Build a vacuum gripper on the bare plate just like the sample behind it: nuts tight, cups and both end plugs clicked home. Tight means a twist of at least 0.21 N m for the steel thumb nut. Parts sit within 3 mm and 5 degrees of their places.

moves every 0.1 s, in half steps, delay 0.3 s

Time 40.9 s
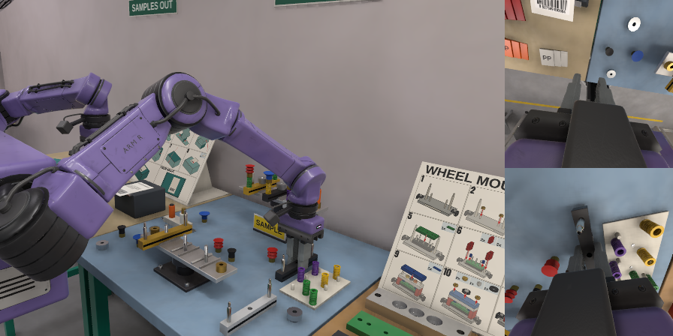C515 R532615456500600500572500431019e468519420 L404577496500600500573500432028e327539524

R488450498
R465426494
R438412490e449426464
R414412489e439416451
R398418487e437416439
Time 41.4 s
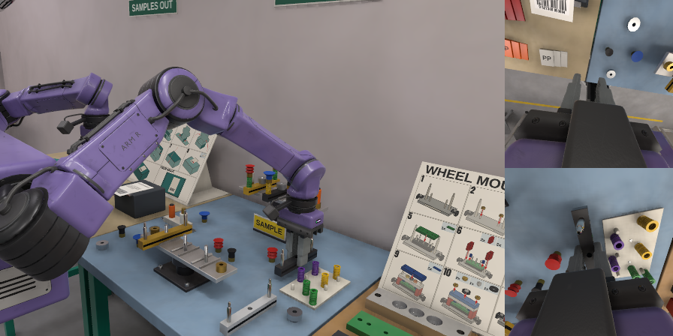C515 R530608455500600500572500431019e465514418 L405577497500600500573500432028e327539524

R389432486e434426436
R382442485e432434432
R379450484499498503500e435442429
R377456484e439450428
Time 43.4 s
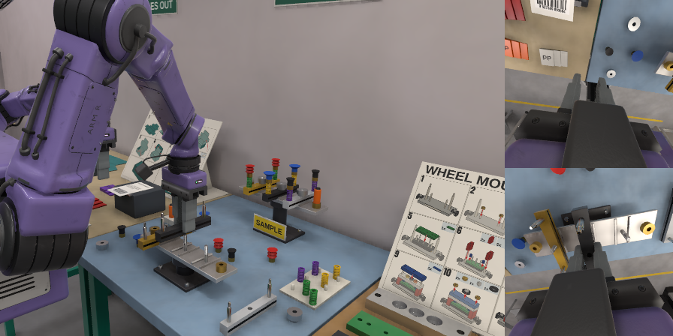C515 R468589447500600500573500432019e456488378 L404577496500600500573500432028e327539524

R500510500
R500512500
R500512500
R500508500
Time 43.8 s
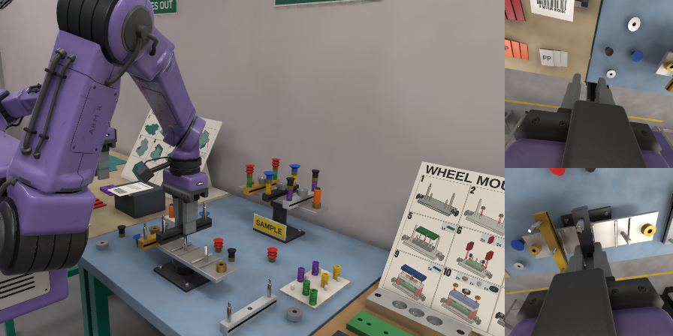C515 R468591447500600500573499432019e456488379 L405577496500600500573500432028e327539524

hold
hold
R500512500
R500526500
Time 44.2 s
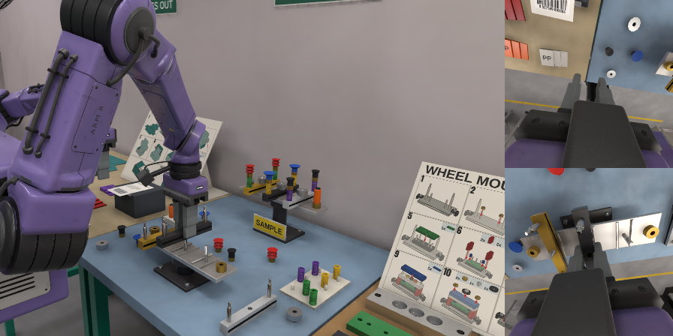C515 R468592447500600500573499432019e456489380 L405577496500600500573500432028e327539524

R500534500
R500532500
R500526500
R500520500
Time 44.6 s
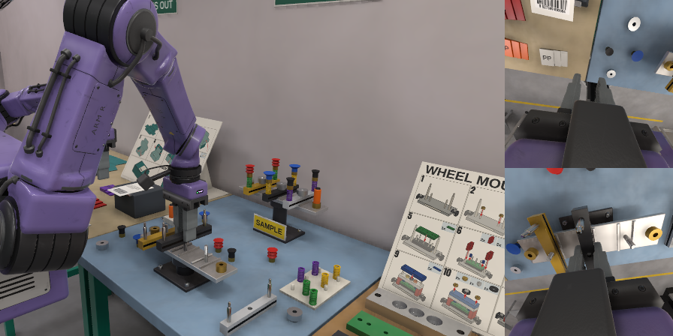C515 R468596447500600500573500432019e457489382 L404577496500600500573500432028e327539524

R500512500
hold
hold
R499502498500500500515
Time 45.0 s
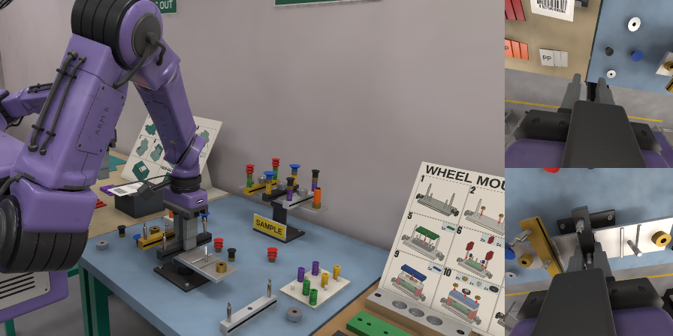C515 R468600447500600500573500432019e458490385 L404577496500600500573500432028e327539524

hold
R500502500
R500500500
R500496500
R500474500
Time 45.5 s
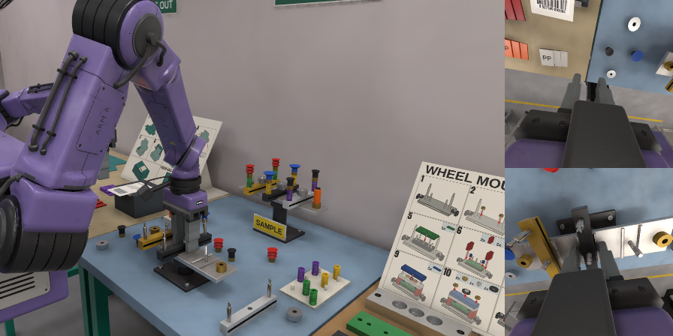C515 R468600447500600500573500432034e458490385 L404577496500600500573500432028e327539524

R503448497
R520424481
R540416460e517498409
R563434436e563522382
R579462417e601554365
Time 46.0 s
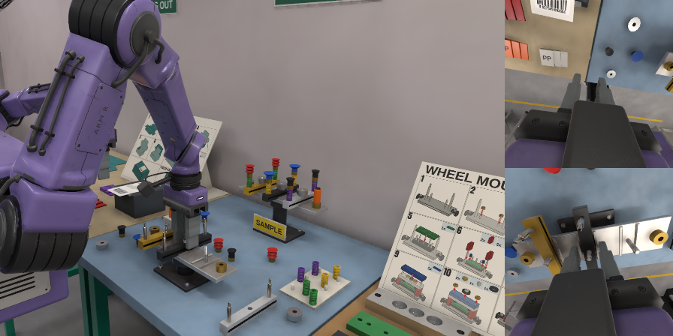C515 R468597447500600500573500432034e457489382 L405577497500600500573500432028e327539524

R590492408e613582362
R593512405e608606366
R590528408e595628376
R585542410e581648384
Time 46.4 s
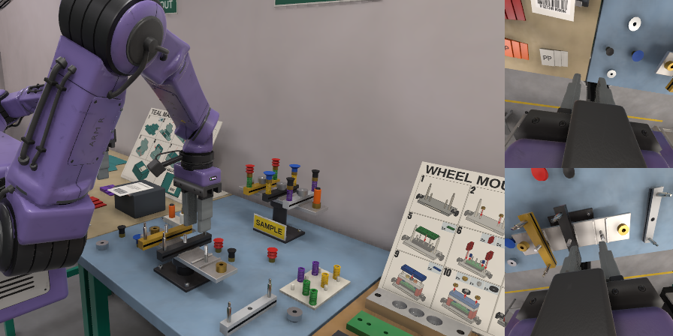C515 R480584436500600501573500432034e471496357 L404577496500600500573500432028e327539524

R579558417e563656399
R572568426e545656419
R551568450e529626450
R529558471e519596471
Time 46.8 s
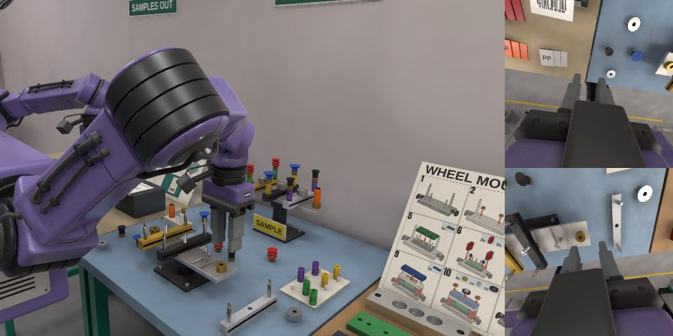C515 R496589419500600501573501432034e486521335 L404577496500600500573500432028e327539524

R510536487e509548490
R502518495
R499504498500500500500
hold
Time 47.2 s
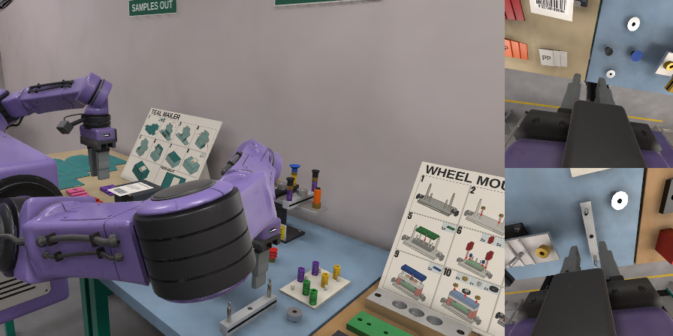C515 R504600411500600501573501432034e491540328 L405577496500600500573500432028e327539524

R500500500
R500504500
R500524500e504516499
R500546500e507526501
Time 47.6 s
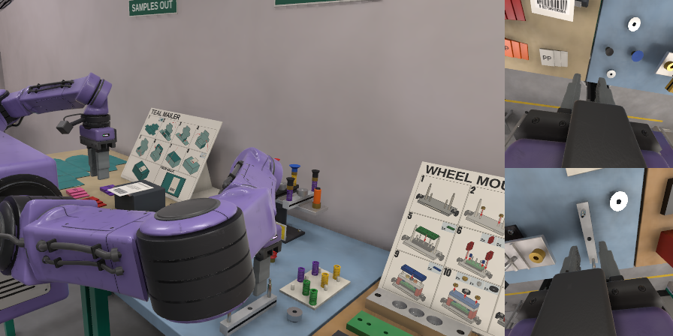C515 R504601411500600500573500432034e491541328 L404577496500600500573500432028e327539524

R500558500e509536501
R500556500e507530501
R500548500e505522502
R500538500
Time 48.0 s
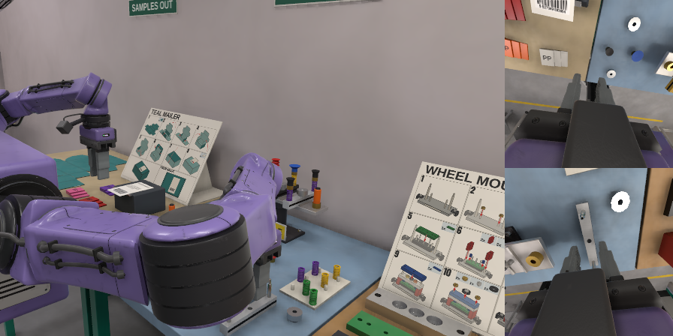C515 R504606411500600500573500432034e492544328 L404577496500600500573500432028e327539524

R500524500
R500510500500502500500
hold
hold
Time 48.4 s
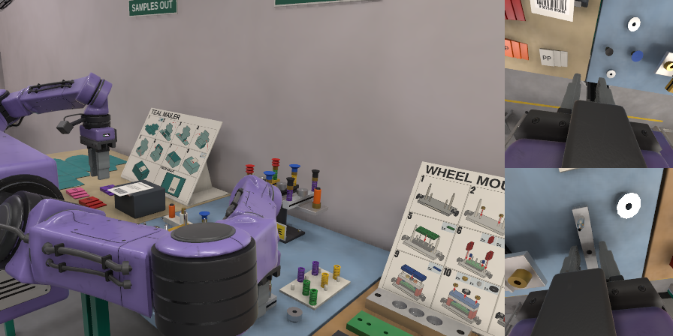C515 R505615411500600500573500432034e492547328 L404577496500600500573500432028e327539524

hold
R500500500500500500466 L500500500
hold
hold
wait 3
